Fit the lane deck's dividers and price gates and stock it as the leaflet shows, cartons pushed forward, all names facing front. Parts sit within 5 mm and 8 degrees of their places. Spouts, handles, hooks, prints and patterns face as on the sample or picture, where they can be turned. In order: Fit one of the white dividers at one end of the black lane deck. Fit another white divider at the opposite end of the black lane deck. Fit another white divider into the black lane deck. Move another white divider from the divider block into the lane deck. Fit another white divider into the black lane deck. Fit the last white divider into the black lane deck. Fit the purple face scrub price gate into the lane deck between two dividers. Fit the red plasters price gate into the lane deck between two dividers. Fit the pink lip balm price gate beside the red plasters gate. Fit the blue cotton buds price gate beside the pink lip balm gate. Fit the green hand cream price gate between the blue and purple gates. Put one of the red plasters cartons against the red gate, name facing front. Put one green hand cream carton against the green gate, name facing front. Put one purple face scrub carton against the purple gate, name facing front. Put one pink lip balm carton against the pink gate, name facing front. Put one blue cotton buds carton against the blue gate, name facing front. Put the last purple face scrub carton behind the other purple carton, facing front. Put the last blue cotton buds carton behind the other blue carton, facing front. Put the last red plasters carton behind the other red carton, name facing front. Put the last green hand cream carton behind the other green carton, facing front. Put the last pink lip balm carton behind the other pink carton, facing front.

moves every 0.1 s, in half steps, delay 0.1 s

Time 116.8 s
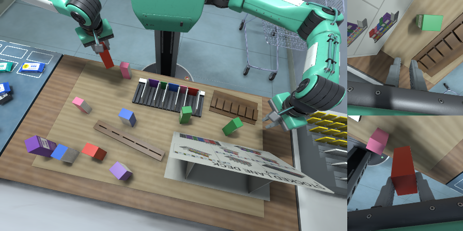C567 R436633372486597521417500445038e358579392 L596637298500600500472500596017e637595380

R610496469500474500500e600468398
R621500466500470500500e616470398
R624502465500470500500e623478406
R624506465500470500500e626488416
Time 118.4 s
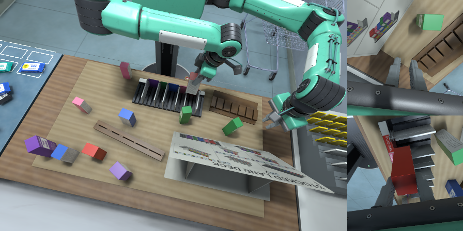C567 R532638344474596505481500402038e453578353 L597637298500600500472500596017e637595380

hold
R497498501
hold
hold
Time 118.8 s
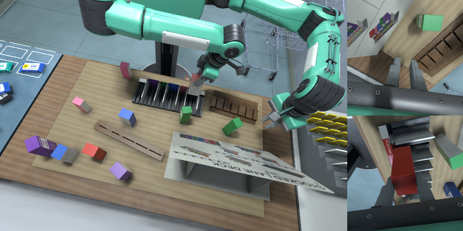C567 R532638343474596505482500402038e454578353 L597637298500600500472500596017e637595380

hold
hold
R495496502
hold
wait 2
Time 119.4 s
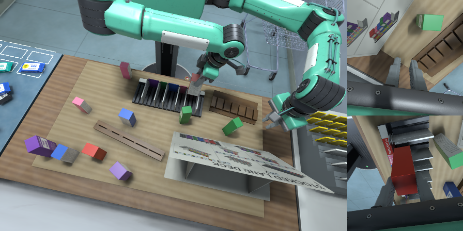C567 R532638343474596505482500402038e453578353 L597637298500600500472500596017e637595380

R500506500
R503518499
R502536501
R499550502
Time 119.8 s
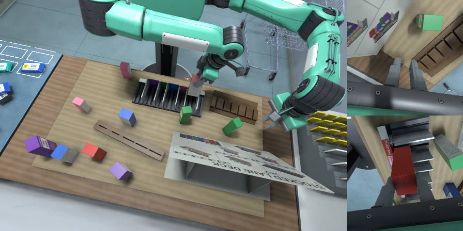C567 R532641343474596505481500402038e454580353 L597637298500600500472500596017e637595380

R498556504
R497552505
R497538505
R498524504
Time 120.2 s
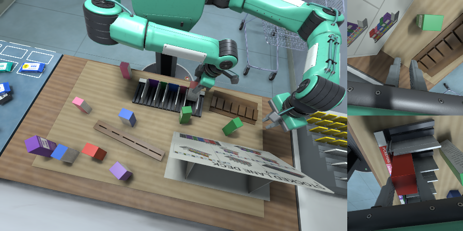C567 R532653343474596505481500402038e455586351 L597637298500600500472500596017e637595380

R498512504
R498502504
hold
hold
